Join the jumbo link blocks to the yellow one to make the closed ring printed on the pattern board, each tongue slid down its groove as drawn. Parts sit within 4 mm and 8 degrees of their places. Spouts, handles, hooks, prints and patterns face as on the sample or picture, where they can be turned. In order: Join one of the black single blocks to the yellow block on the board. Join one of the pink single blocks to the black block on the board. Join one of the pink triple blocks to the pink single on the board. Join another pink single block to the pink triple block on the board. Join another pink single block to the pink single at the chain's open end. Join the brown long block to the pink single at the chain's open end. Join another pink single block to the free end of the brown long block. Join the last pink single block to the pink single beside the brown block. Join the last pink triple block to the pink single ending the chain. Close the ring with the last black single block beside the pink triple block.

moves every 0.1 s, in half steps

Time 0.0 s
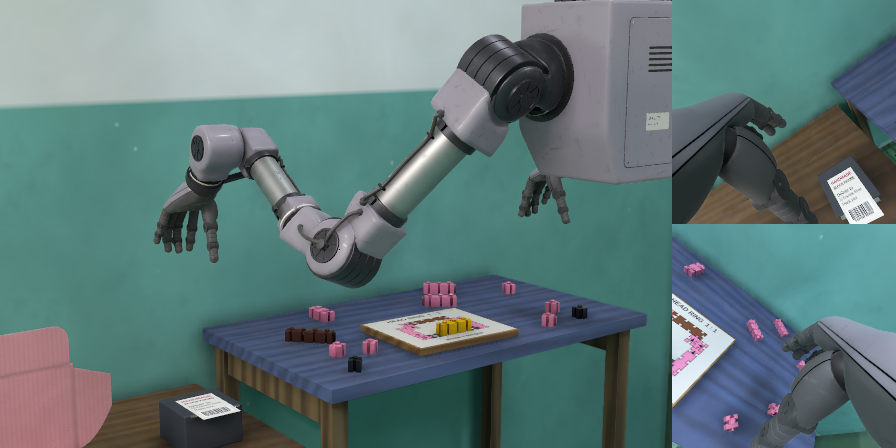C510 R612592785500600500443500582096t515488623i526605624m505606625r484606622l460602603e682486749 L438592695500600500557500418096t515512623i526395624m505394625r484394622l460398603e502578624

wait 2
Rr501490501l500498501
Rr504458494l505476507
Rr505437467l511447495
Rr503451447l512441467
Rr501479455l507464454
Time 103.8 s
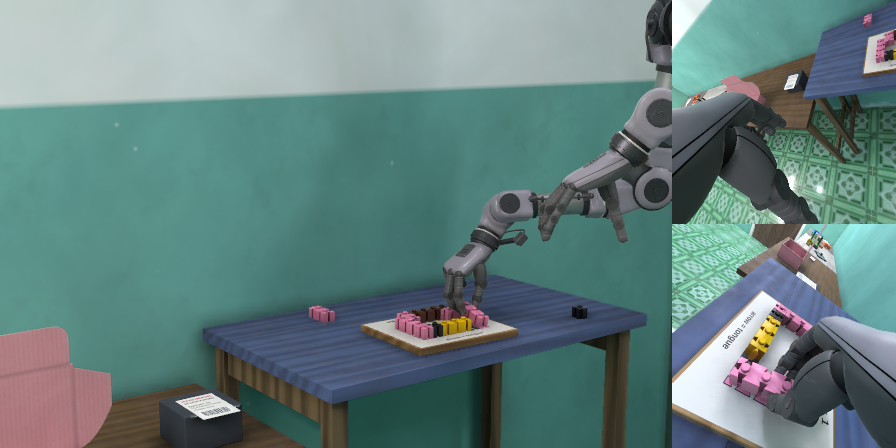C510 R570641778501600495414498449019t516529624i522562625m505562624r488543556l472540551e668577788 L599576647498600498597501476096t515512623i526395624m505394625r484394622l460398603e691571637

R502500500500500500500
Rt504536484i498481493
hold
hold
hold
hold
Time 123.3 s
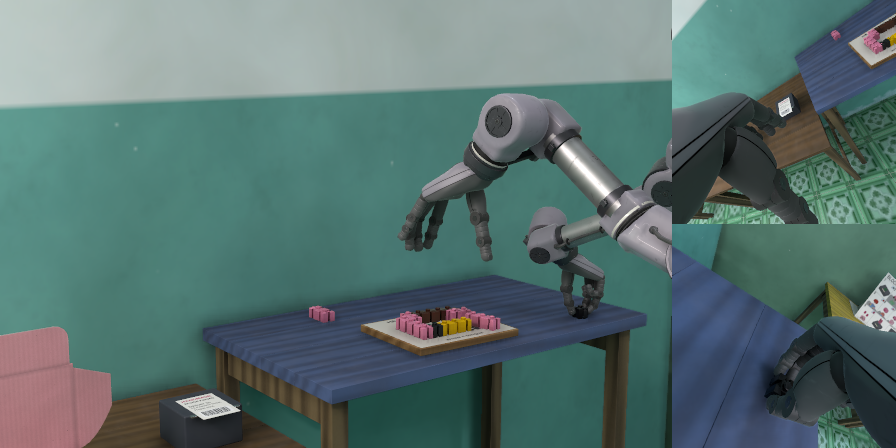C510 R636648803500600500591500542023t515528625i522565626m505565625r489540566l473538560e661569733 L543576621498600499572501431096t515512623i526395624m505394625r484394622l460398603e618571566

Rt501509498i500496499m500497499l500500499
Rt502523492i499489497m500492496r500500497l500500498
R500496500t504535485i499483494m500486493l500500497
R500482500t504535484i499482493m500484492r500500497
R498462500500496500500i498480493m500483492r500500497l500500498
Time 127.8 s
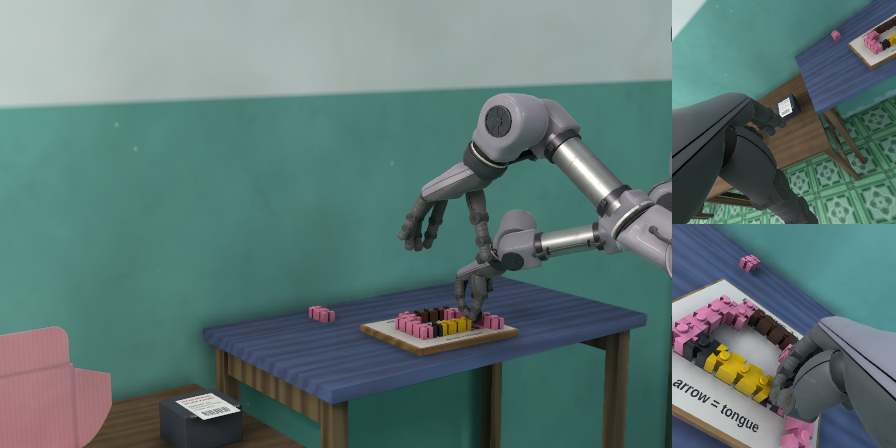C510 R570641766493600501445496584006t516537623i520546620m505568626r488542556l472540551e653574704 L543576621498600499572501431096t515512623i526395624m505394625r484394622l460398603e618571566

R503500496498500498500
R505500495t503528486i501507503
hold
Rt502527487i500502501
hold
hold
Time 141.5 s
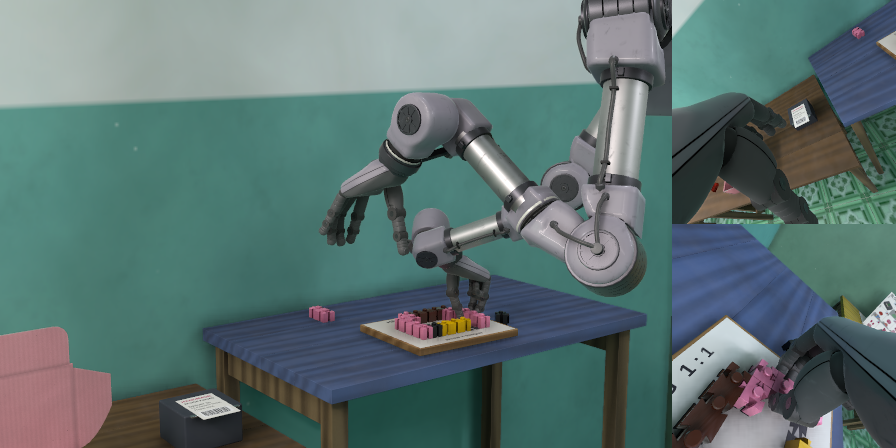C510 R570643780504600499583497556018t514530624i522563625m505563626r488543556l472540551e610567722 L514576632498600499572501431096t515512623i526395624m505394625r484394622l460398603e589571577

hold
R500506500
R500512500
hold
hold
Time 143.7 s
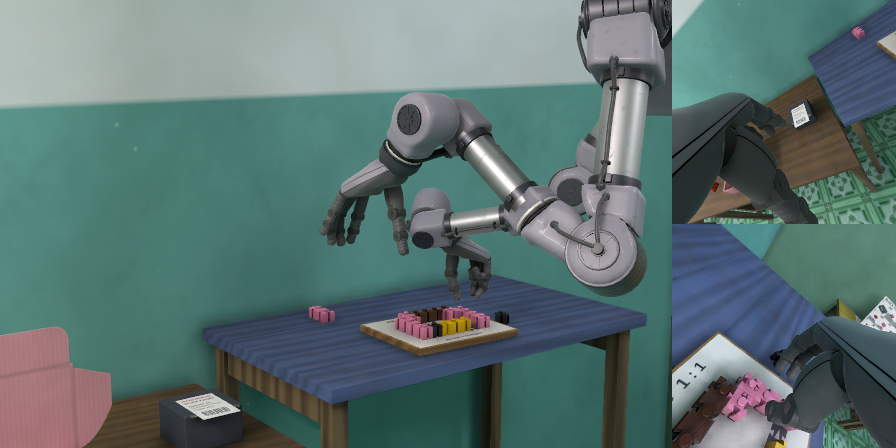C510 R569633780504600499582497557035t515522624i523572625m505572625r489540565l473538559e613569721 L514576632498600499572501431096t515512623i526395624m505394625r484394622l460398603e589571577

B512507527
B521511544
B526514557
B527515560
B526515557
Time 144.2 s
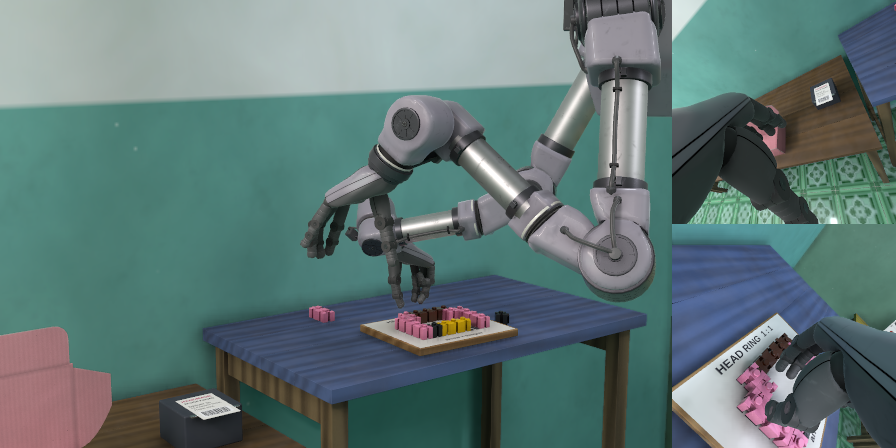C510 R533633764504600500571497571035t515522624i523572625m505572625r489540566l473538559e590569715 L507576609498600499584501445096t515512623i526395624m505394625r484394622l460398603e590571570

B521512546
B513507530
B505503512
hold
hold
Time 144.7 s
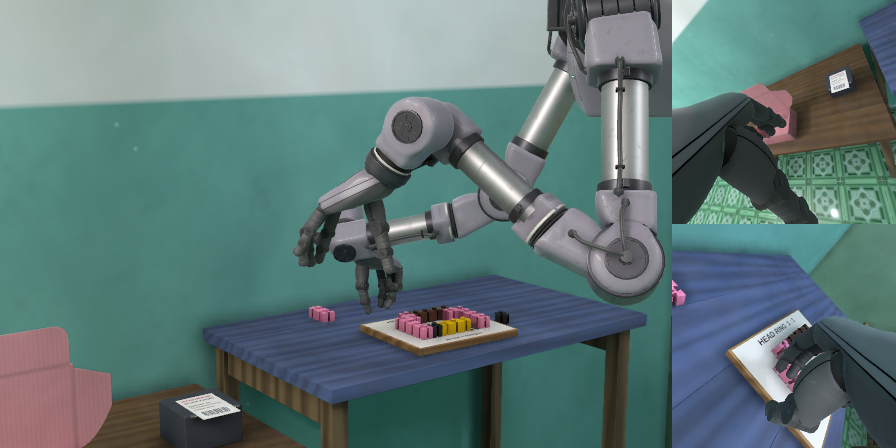C510 R520633756504600500565497576035t515522624i523572625m505572625r489540566l473538559e577569710 L505576599498600498588501452096t515512623i526395624m505394625r484394622l460398603e591571565

hold
hold
R502500500500498500500
R509500505500490500500
R521500511500478500500
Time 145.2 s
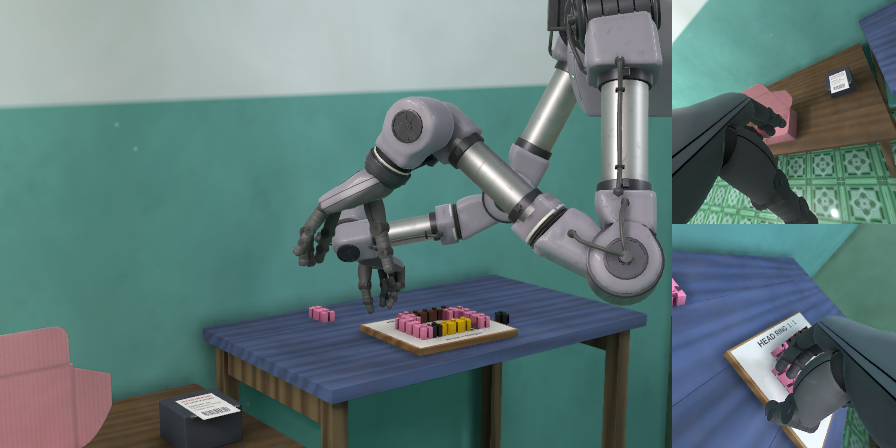C510 R522633757504600500561497579035t515522624i523572625m505572625r489540566l473538559e579570710 L505576599498600498588501452096t515512623i526395624m505394625r484394622l460398603e591571565

R536500517500458500500
R547500523500442502500
R555502526500434502500
R551500525500432500500
R547500523500430500500
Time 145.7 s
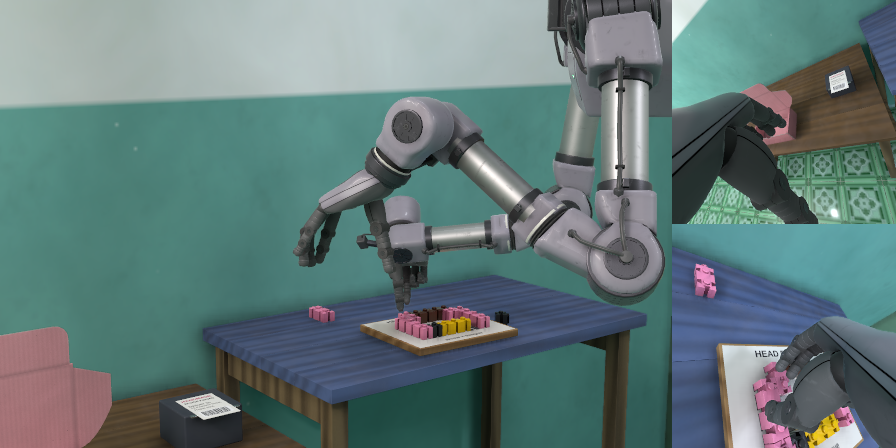C510 R534633763503600502508498600035t515522624i523572625m505572625r489540566l473538559e605577709 L505576599498600498588501452096t515512623i526395624m505394625r484394622l460398603e591571565

R545500523500430502500
R547500523500430502500
R547500525500430502500
R543500522500430502500
R543500522500430500500
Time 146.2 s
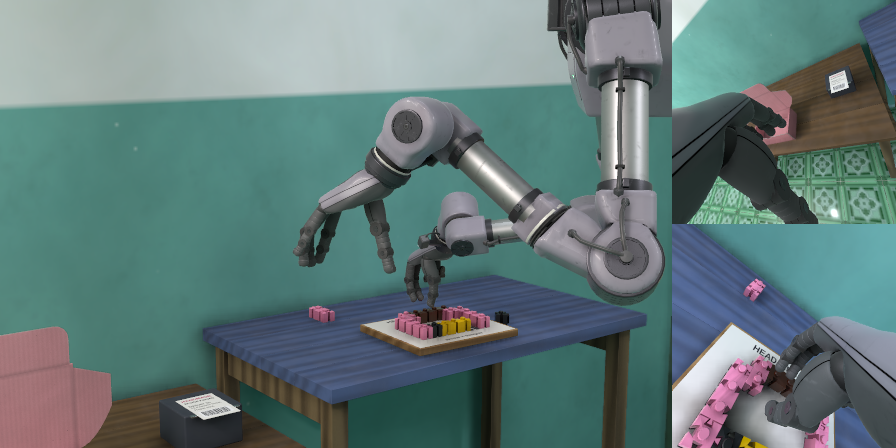C510 R547633769501600503445498583035t515522624i523572625m505572625r489540566l473538559e635574720 L505576599498600498588501452096t515512623i526395624m505394625r484394622l460398603e591571565

R541502522498430500500
R541502522498430500500
R541500522498430500500
R543500522498430500500
R541500524498430502500
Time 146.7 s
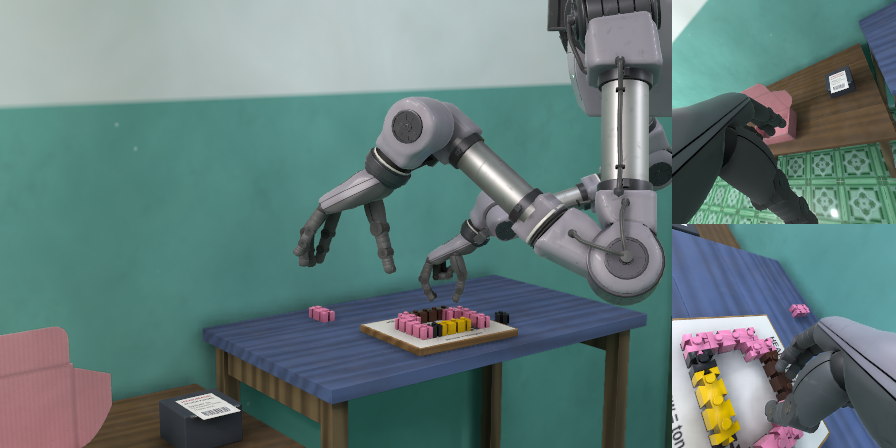C510 R558633774499600503405499531035t515522624i523572625m505572625r489540566l473538559e654559745 L505576599498600498588501452096t515512623i526395624m505394625r484394622l460398603e591571565

R541502524498430500500
R539502524498434498500
R537502521498438498500
R535502521498442498500
R535500523498444498500
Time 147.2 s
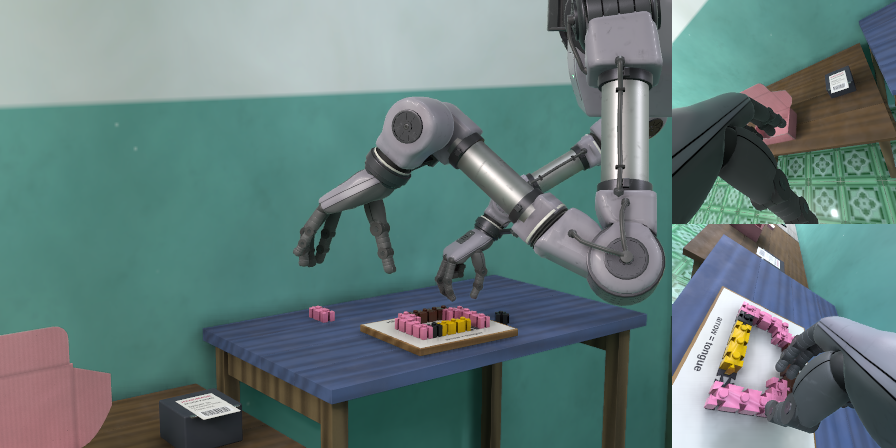C510 R567633778499600502403499477035t515522624i523572625m505572625r489540566l473538559e655537770 L505576599498600498588501452096t515512623i526395624m505394625r484394622l460398603e591571565

R535500521498444498500
R539500524498438498500
R539500524496434497500
R539498524496432497500
R545502525498430498500
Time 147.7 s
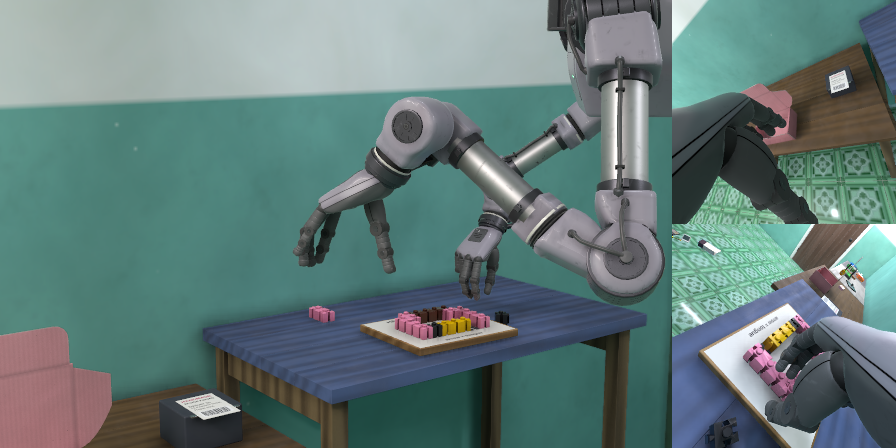C510 R579633785499600501437500422035t515522624i523572625m505572625r489540566l473538559e645528781 L505576599498600498588501452096t515512623i526395624m505394625r484394622l460398603e591571565

R547508525498430498500
R547514525498430498500
R541524522498436498500
R534532517501444496500
R519530509501460496500
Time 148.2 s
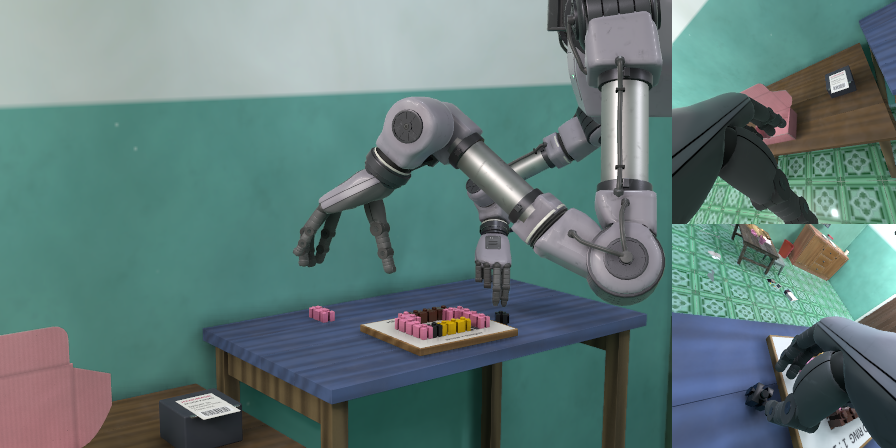C510 R590639790499600500491500400035t515522624i523572625m505572625r489540566l473538559e639540776 L505576599498600498588501452096t515512623i526395624m505394625r484394622l460398603e591571565

R507522505501476496500
R502510502500490498500
hold
R502500500500500498500
R500500500
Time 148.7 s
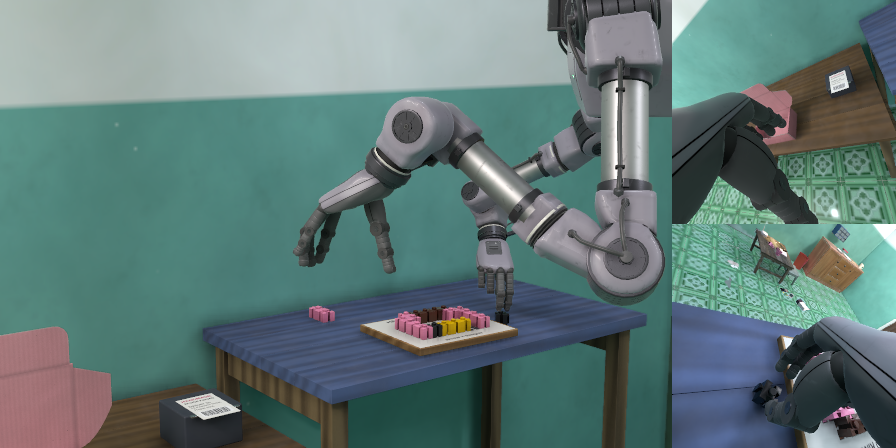C510 R591641790500600500499500400035t515522624i523572625m505572625r489540566l473538559e636545773 L505576599498600498588501452096t515512623i526395624m505394625r484394622l460398603e591571565

R498504500
R500514500
R500522500500502500500
R498526498
R498526500t500501500i500498500m500499500
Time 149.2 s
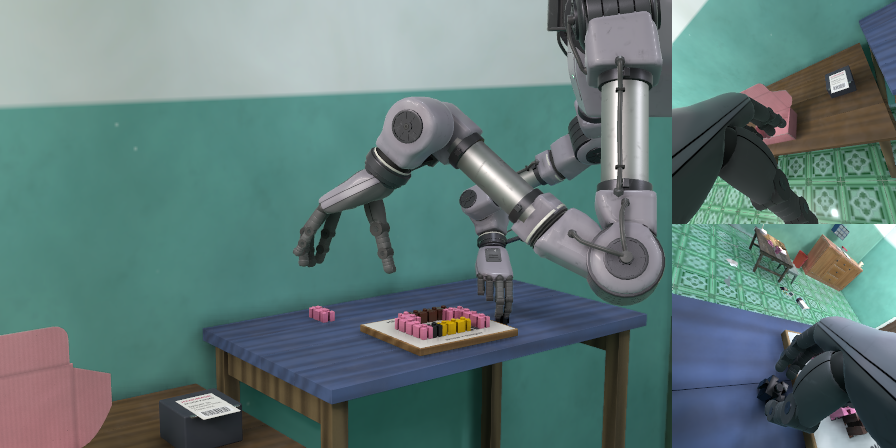C510 R590645790500600500498500400035t515522624i523572625m505572625r489540566l473538559e633549770 L505576599498600498588501452096t515512623i526395624m505394625r484394622l460398603e591571565

R500518500t500504500i500495500m500496500
R500510500
Ri500495500m500496500
Rt500503500i500495500m500496500
Ri500495500m500496500
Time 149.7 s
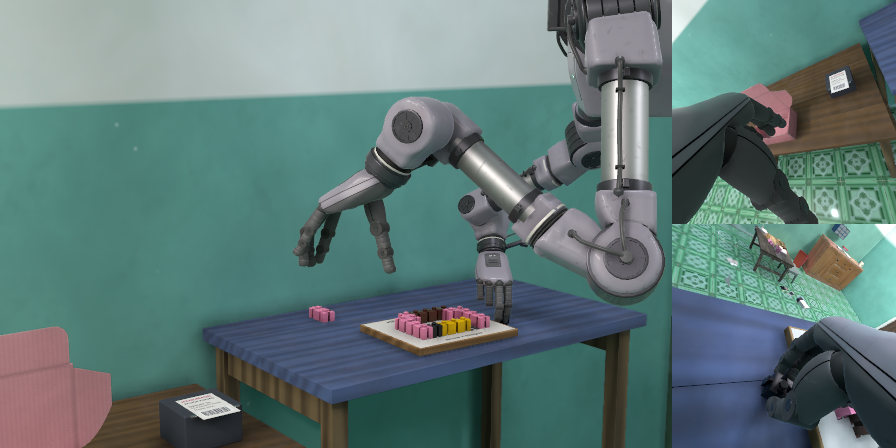C510 R590648790500600500498500400024t515526624i522564625m505566625r489540566l473538559e631551769 L505576599498600498588501452096t515512623i526395624m505394625r484394622l460398603e591571565

Rt500503500i500495500m500496500
Rt500499500i500500499m500496500
Ri500501500m500495500
R500496500t501509498i500495499m500497499
R500480500t502524493i499488497m500493496r500501498l500500498
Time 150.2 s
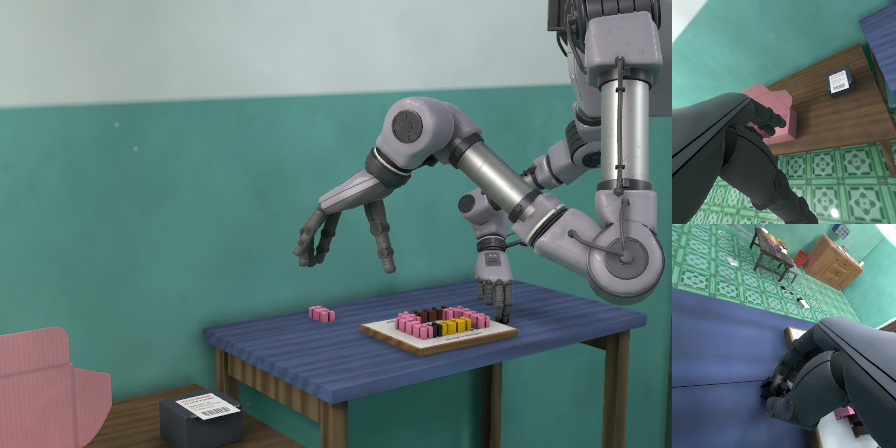C510 R590648790500600500498500400022t515526624i522563625m505562626r489540566l473538559e631551769 L505576599498600498588501452096t515512623i526395624m505394625r484394622l460398603e591571565

R500460498500496500500t504535487i499482494m500487493r500500497
R495440493500484500500t504535485i498481492m500485492r500500497l500500497
R486430482500474500500i498480492m500483492r500500497
R475440466498470500500r500500497l500500498
R465458451498466500500r500500497l500500498
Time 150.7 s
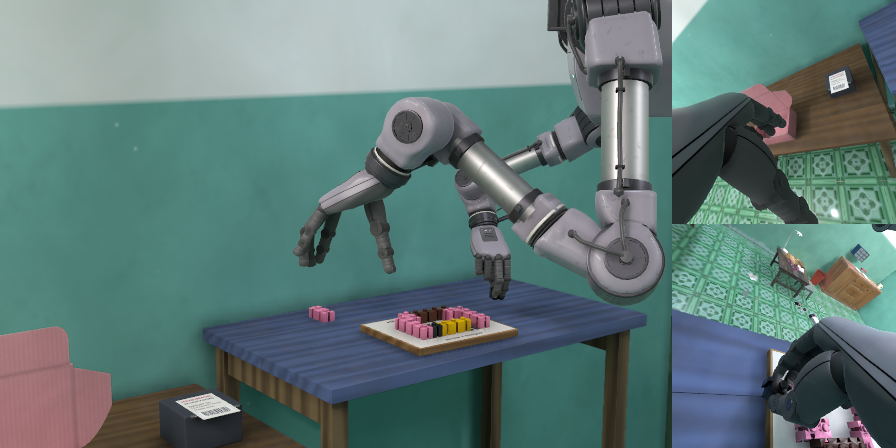C510 R586632785500600500518500402018t514529624i522562625m505563625r489540560l473538555e638541775 L505576599498600498588501452096t515512623i526395624m505394625r484394622l460398603e591571565

R451478434498460500500r500501497l500500498
R442494425498456500500
R442510425500460500500r500501498l500501498
R449520434500466500500
R469528459500476500500r500501498l500501498
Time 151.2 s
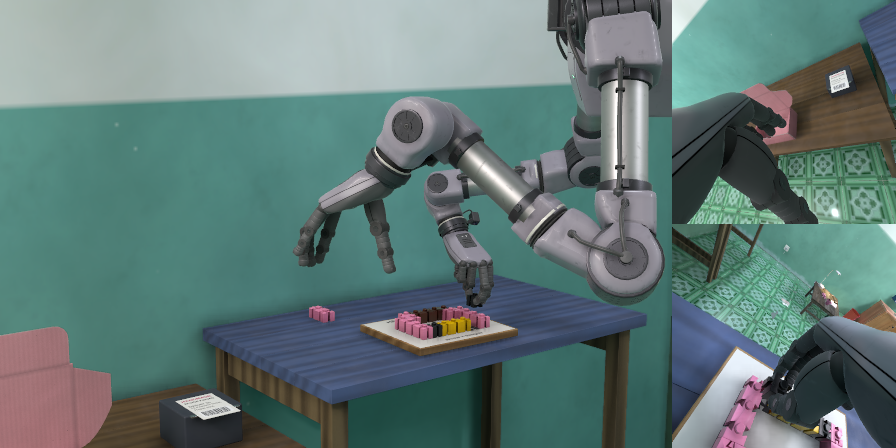C510 R572633767500600499551500414018t514529624i522562625m505563625r488542557l473539552e628559760 L505576599498600498588501452096t515512623i526395624m505394625r484394622l460398603e591571566

R486526482500486500500
R497516493
Rt506534485r500501500l500501499
hold
hold
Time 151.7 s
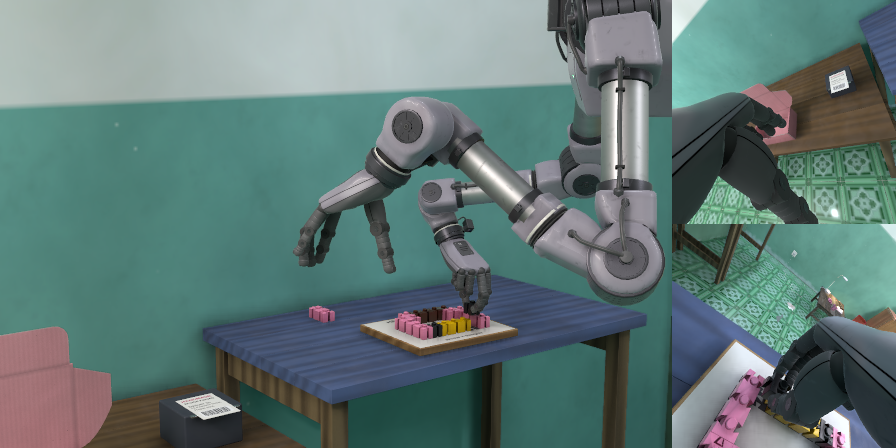C510 R571636765500600500555500416018t515529624i522562625m505562625r488543556l472540551e624564754 L505576599498600498588501452096t515512623i526395624m505394625r484394622l460398603e591571565

R500502500502500498500
R500504500503504492500
R498504498502508488500
R498506498
R498506500500502498500
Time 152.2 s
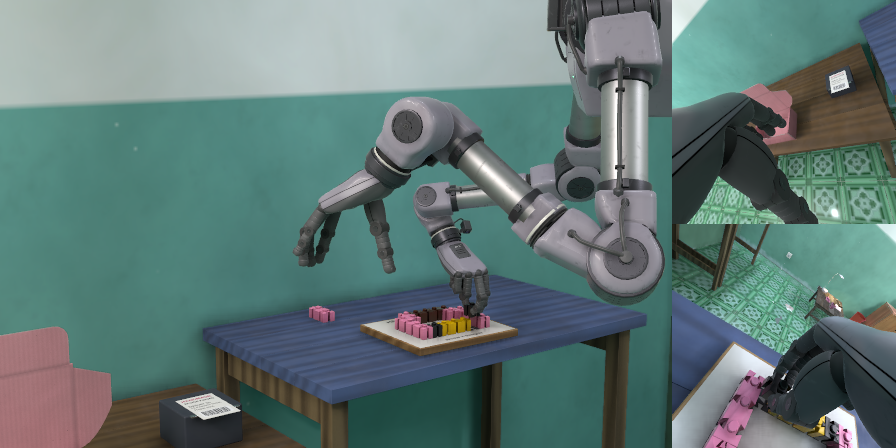C510 R571637765506600501551498414018t515529624i522562625m505562625r488543556l472540551e621565753 L505576599498600498588501452096t515512623i526395624m505394625r484394622l460398603e591571565

R502508502
R500510500
R500510500
R500508500
R500508500
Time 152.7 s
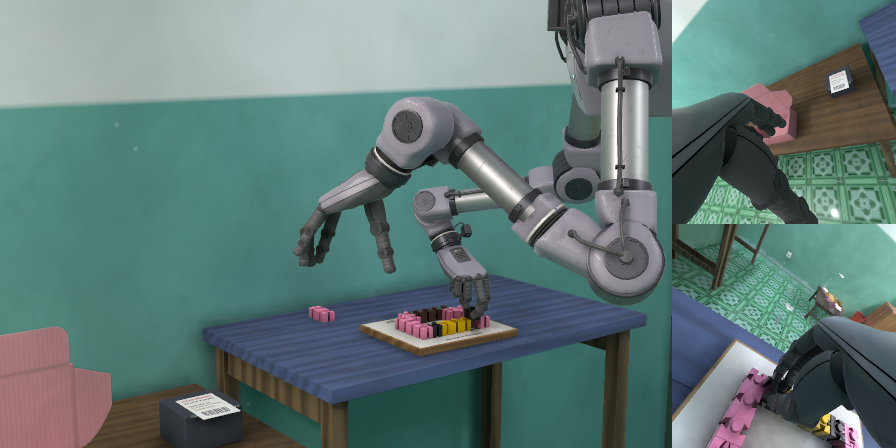C510 R571639766506600501551498414018t515529624i522562625m505562625r488543556l472540551e620566752 L505576599498600498588501452096t515512623i526395624m505394625r484394622l460398603e591571565

R500508500
R500510500
R500512500
R500514500
R500514500
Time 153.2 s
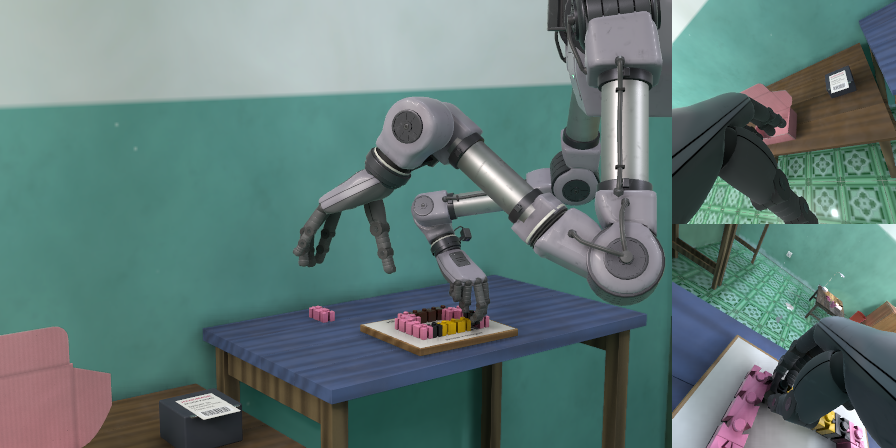C510 R571641766506600501551498414018t515529624i522562625m505562625r488543556l472540551e619567750 L505576599498600498588501452096t515512623i526395624m505394625r484394622l460398603e591571565

R500514500
R500512500
R500512500
R500512500
R500510500
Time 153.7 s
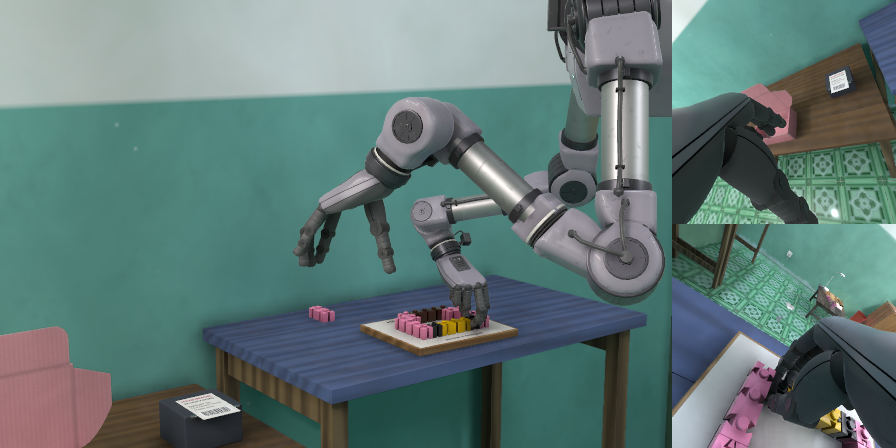C510 R571644766506600501551498414018t515529624i522562625m505562625r488543556l472540551e617567749 L505576599498600498588501452096t515512623i526395624m505394625r484394622l460398603e591571565

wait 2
R500502500t503524491i499485495m500488495
R500500500t501507498i500496499m500496499
Rt500499500i500501500m500501500
R500498500
R500496502i500501500m500501500
R500492500t500500499i500501500m500501500
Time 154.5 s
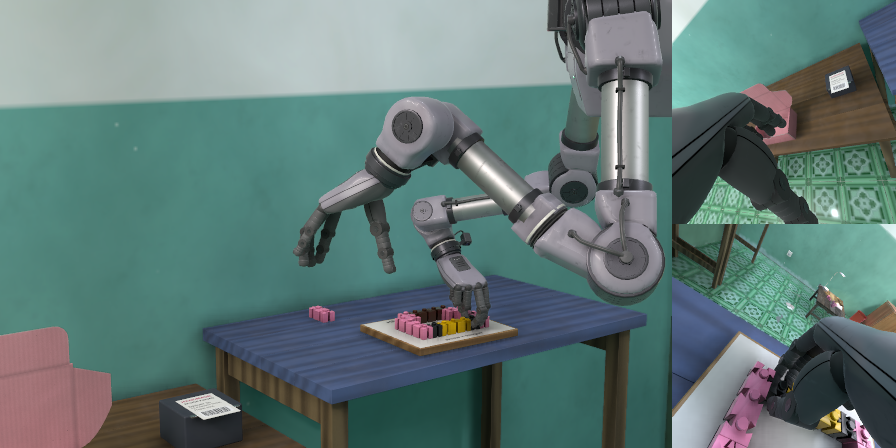C510 R571643766506600501551498414023t514526624i522564626m505564625r488543556l472540551e618567749 L505576599498600498588501452096t515512623i526395624m505394625r484394622l460398603e591571565

R500480500t500498500i500503500m500503500
R500466500t500494500i501508500m500507500r500499503l500499503
R505454495i501507500m500506500r500498506l500499504
R512446490500500502500t500499501i500502500m500502500r500497507l500499504
R519436480499500506500t500499501i500502500m500502500r500498506l500499505
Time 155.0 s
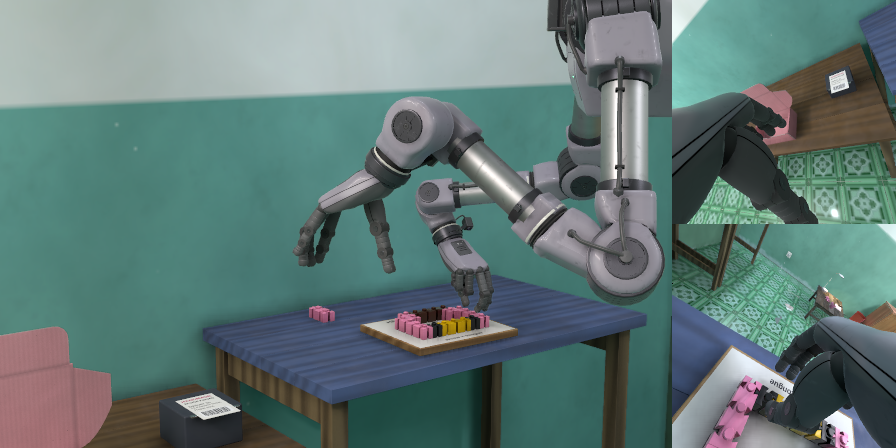C510 R572633764505600501551499414035t514521624i523571626m505571625r489541562l473539555e625564755 L505576599498600498588501452096t515512623i526395624m505394625r484394622l460398603e591571565

R521428477497500508500t501496500i500505500m500506500
R519440479497500506500t501492500i501508500m500509500r500500502l500499503
R510464485
R503484490498502502500m500503500r500500501
Rl500500501
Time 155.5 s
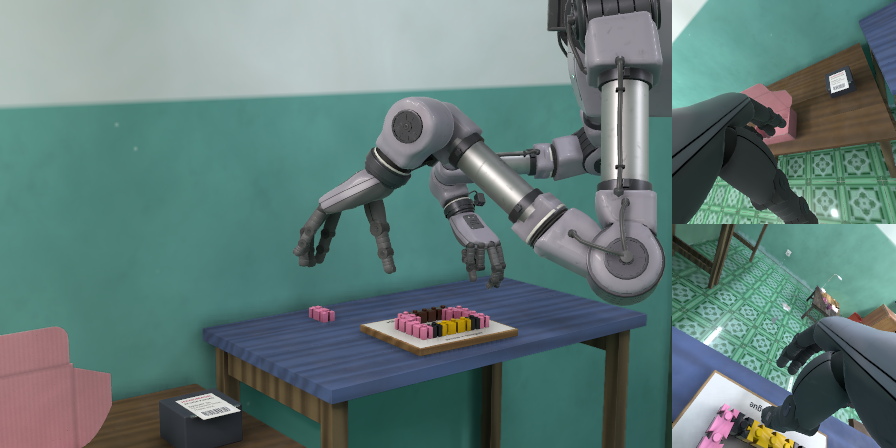C510 R576620760501600501551500414050t515514625i523579626m505579625r489540566l473538559e636553765 L505576599498600498588501452096t515512623i526395624m505394625r484394622l460398603e591571565

hold
R500500500
hold
hold
hold
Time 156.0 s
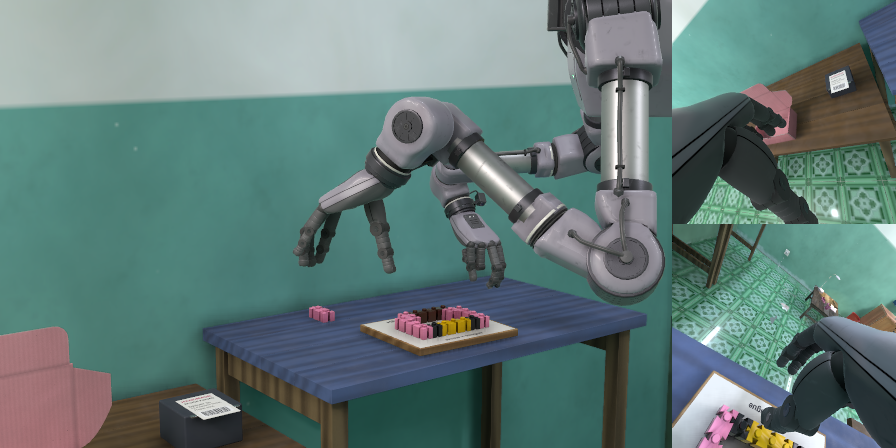C510 R576620759500600500551500414050t515514625i523579626m505579625r489540566l473538560e636553765 L505576599498600498588501452096t515512623i526395624m505394625r484394622l460398603e591571565

hold
hold
hold
hold
hold
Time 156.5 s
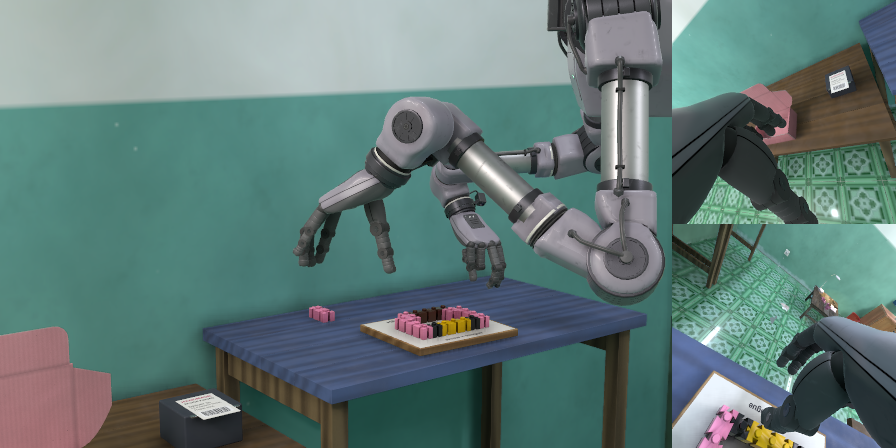C510 R576620759500600500551500414050t515514625i523579626m505579625r489540566l473538560e636553765 L505576599498600498588501452096t515512623i526395624m505394625r484394622l460398603e591571565

done
